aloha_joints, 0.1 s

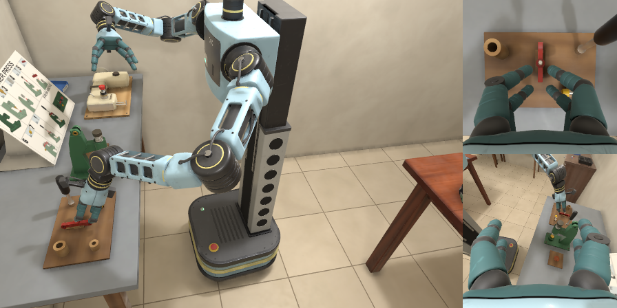R joints 33 57 -20 110 122 -80 25, 421 -141 1103, -7 89 -46, 98 16 15, 112, tips 19 -66 131, 19 66 131, -19 66 131, -19 -66 131. L joints 58 57 -79 97 -129 55 -46, 563 265 842, 47 -5 -88, -10 -99 0, 21, tips 18 19 131, 19 -18 131, -19 -19 131, -19 19 131. Torso joints 718. Base. Camera 352 908 1574, -25 -71 -66, -95 30 4
[1.006, 0.987, -1.372, 1.698, -2.254, 0.956, -0.809, 0.19, 0.018, 0.019, 0.131, 0.019, -0.018, 0.131, -0.019, -0.019, 0.131, -0.019, 0.019, 0.131, 0.584, 0.988, -0.357, 1.928, 2.129, -1.397, 0.429, 1.00, 0.019, -0.066, 0.131, 0.019, 0.066, 0.131, -0.019, 0.066, 0.131, -0.019, -0.066, 0.131, 0.718, 0.000, 0.000, 0.000]

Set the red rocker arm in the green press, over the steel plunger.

[1.003, 0.979, -1.374, 1.686, -2.257, 0.951, -0.810, 0.19, 0.018, 0.019, 0.131, 0.019, -0.019, 0.131, -0.019, -0.019, 0.131, -0.019, 0.019, 0.131, 0.584, 0.988, -0.357, 1.928, 2.129, -1.397, 0.429, 1.00, 0.019, -0.066, 0.131, 0.019, 0.066, 0.131, -0.019, 0.066, 0.131, -0.019, -0.066, 0.131, 0.717, 0.000, 0.000, 0.000]
